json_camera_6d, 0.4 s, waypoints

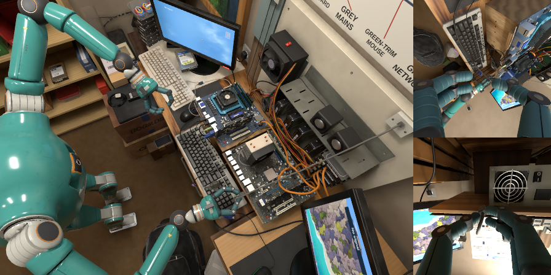R 119 227 843, 93 -33 17, -37 -83 41, 7, tips 0 -11 142, 12 14 144, -12 12 144. L -164 -117 901, 62 68 40, 78 -46 -42, 30, tips 0 24 130, 12 -23 131, -12 -23 131. Base. Camera 1776, 2 -42 -91
{"right": {"position": [0.119, 0.227, 0.843], "rotation": [-0.004, 0.448, 0.894, -0.370, -0.831, 0.415], "gripper": 0.007, "thumb": [0.000, -0.011, 0.142], "index": [0.012, 0.014, 0.144], "middle": [-0.012, 0.012, 0.144]}, "left": {"position": [-0.164, -0.117, 0.901], "rotation": [0.104, -0.570, 0.815, 0.781, -0.460, -0.422], "gripper": 0.030, "thumb": [0.000, 0.024, 0.130], "index": [0.012, -0.023, 0.131], "middle": [-0.012, -0.023, 0.131]}, "base": [0.000, 0.000, 0.000]}

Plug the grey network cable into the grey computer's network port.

{"right": {"position": [0.121, 0.225, 0.842], "rotation": [-0.005, 0.449, 0.894, -0.371, -0.831, 0.415], "gripper": 0.014, "thumb": [0.000, -0.017, 0.145], "index": [0.012, 0.017, 0.147], "middle": [-0.012, 0.010, 0.147]}, "left": {"position": [-0.164, -0.117, 0.900], "rotation": [0.106, -0.571, 0.814, 0.782, -0.458, -0.423], "gripper": 0.030, "thumb": [0.000, 0.024, 0.130], "index": [0.012, -0.022, 0.131], "middle": [-0.012, -0.023, 0.131]}, "base": [0.000, 0.000, 0.000]}
